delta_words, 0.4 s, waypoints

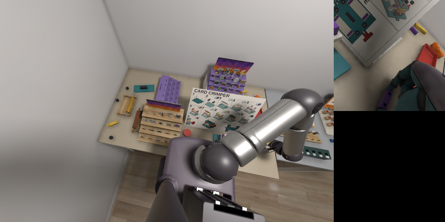R 601 864 186, 0 100 0, -7 0 100, 19, tips 15 22 124, 15 68 126, 7 44 65, -10 41 58, -21 40 53. Base. Camera 880, 0 90 43, 100 0 0

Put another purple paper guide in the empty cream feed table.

R left 10 up 46 near 8 cw 12 close 15t501512497i501489497m500501498r499501498l500502498 B500500500
